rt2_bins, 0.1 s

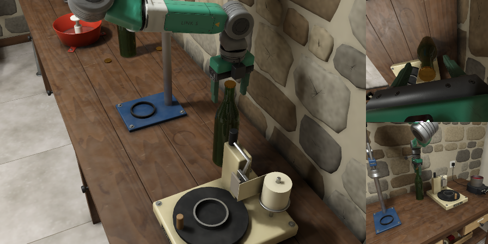R 425 -92 260, 0 0 -100, 83 56 0, 80. Base. Camera 451 -1027 935, -13 76 -64, 99 16 0

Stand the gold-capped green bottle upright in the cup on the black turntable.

0 128 128 128 128 128 128 70 128 128 128
